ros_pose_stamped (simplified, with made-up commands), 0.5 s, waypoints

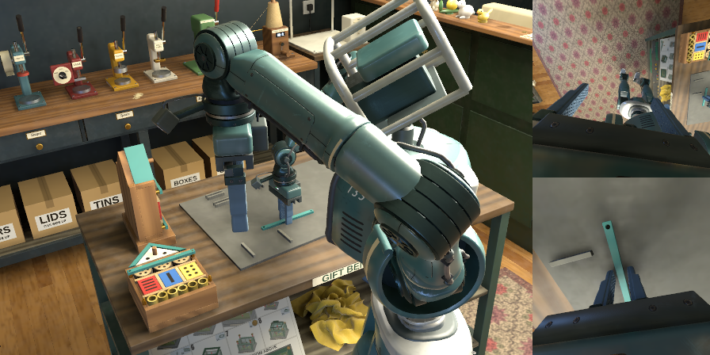R 201 -518 22, 1 2 -100, 42 -91 -1, 23. L 327 228 535, 0 0 -100, 0 -100 0, 110. Base. Camera 319 911 935, -4 -88 -48, -100 8 -5
right_pose: {position: {x: 0.2005, y: -0.5176, z: 0.0220}, orientation: {x: -0.977, y: -0.214, z: -0.006, w: 0.008}}
right_gripper: {position: 0.0227}
left_pose: {position: {x: 0.3272, y: 0.2281, z: 0.5354}, orientation: {x: 1.000, y: 0.000, z: 0.000, w: 0.000}}
left_gripper: {position: 0.1100}
base: {forward: 0.0000, left: 0.0000, turn_left: 0.000}

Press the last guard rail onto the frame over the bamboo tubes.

right_pose: {position: {x: 0.2007, y: -0.5174, z: 0.0221}, orientation: {x: -0.977, y: -0.213, z: -0.006, w: 0.008}}
right_gripper: {position: 0.0000}
